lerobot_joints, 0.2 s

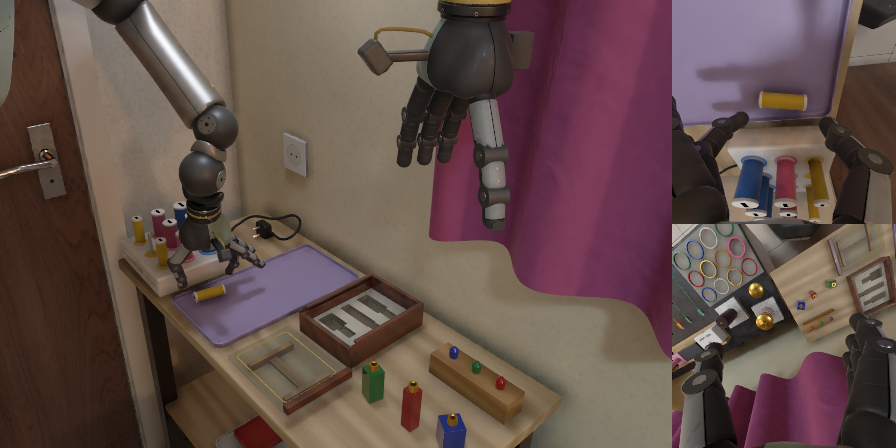R joints 120 22 -118 101 -69 24 76, 529 -109 452, 0 0 -100, 0 100 0, 126, tips 0 -75 145, 23 74 147, 0 74 147, -23 74 147. L joints 48 63 -102 104 -54 -36 140, 297 403 61, -5 20 -98, -97 -24 0, 75, tips 0 47 145, 23 -102 129, 0 -45 146, -23 -101 131. Torso joints 925. Base. Camera 283 -573 673, 24 85 -47, 96 -27 0
{"right_j1.pos": 120.5, "right_j2.pos": 22.1, "right_j3.pos": -118.2, "right_j4.pos": 101.0, "right_j5.pos": -69.1, "right_j6.pos": 24.5, "right_j7.pos": 76.4, "right_grip.pos": 100, "right_thumb_x.pos": 0.0, "right_thumb_y.pos": -75.3, "right_thumb_z.pos": 145.1, "right_index_x.pos": 23.0, "right_index_y.pos": 73.7, "right_index_z.pos": 146.7, "right_middle_x.pos": 0.0, "right_middle_y.pos": 73.7, "right_middle_z.pos": 146.7, "right_ring_x.pos": -23.0, "right_ring_y.pos": 73.7, "right_ring_z.pos": 146.7, "left_j1.pos": 48.3, "left_j2.pos": 63.4, "left_j3.pos": -101.8, "left_j4.pos": 103.6, "left_j5.pos": -53.7, "left_j6.pos": -36.0, "left_j7.pos": 139.7, "left_grip.pos": 59, "left_thumb_x.pos": 0.0, "left_thumb_y.pos": 47.2, "left_thumb_z.pos": 144.8, "left_index_x.pos": 23.0, "left_index_y.pos": -102.5, "left_index_z.pos": 129.1, "left_middle_x.pos": 0.0, "left_middle_y.pos": -45.4, "left_middle_z.pos": 146.2, "left_ring_x.pos": -23.0, "left_ring_y.pos": -100.7, "left_ring_z.pos": 130.9, "t1.pos": 924.7, "forward.pos": 0.0, "left.pos": 0.0, "turn_left.pos": 0.0}

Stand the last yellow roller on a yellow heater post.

{"right_j1.pos": 120.5, "right_j2.pos": 22.1, "right_j3.pos": -118.2, "right_j4.pos": 101.0, "right_j5.pos": -69.2, "right_j6.pos": 24.5, "right_j7.pos": 76.4, "right_grip.pos": 100, "right_thumb_x.pos": 0.0, "right_thumb_y.pos": -75.3, "right_thumb_z.pos": 145.1, "right_index_x.pos": 23.0, "right_index_y.pos": 73.6, "right_index_z.pos": 146.8, "right_middle_x.pos": 0.0, "right_middle_y.pos": 73.6, "right_middle_z.pos": 146.8, "right_ring_x.pos": -23.0, "right_ring_y.pos": 73.6, "right_ring_z.pos": 146.8, "left_j1.pos": 40.8, "left_j2.pos": 64.1, "left_j3.pos": -91.8, "left_j4.pos": 103.4, "left_j5.pos": -56.2, "left_j6.pos": -37.8, "left_j7.pos": 137.3, "left_grip.pos": 60, "left_thumb_x.pos": 0.0, "left_thumb_y.pos": 47.6, "left_thumb_z.pos": 144.8, "left_index_x.pos": 23.0, "left_index_y.pos": -102.4, "left_index_z.pos": 129.2, "left_middle_x.pos": 0.0, "left_middle_y.pos": -45.7, "left_middle_z.pos": 146.2, "left_ring_x.pos": -23.0, "left_ring_y.pos": -102.2, "left_ring_z.pos": 129.9, "t1.pos": 924.3, "forward.pos": 0.0, "left.pos": 0.0, "turn_left.pos": 0.0}
